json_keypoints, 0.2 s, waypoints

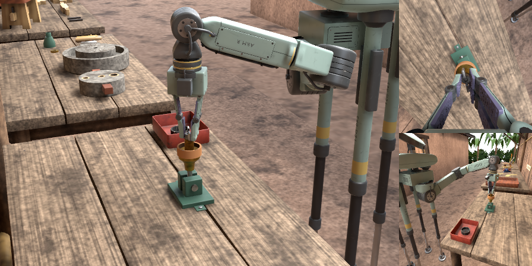R 642 330 170, 0 0 -100, -94 34 0, 15. Base. Camera 845 1553 666, -17 -91 -38, -98 19 -2
{"arm": {"points": [641.5, 330.2, 289.9, 658.6, 323.8, 170.0, 625.3, 335.8, 169.9]}, "base": [0.0, 0.0, 0.000]}

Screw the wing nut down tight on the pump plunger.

{"arm": {"points": [640.9, 330.6, 290.1, 669.4, 319.7, 170.3, 613.5, 340.7, 170.0]}, "base": [-0.6, -0.2, 0.000]}
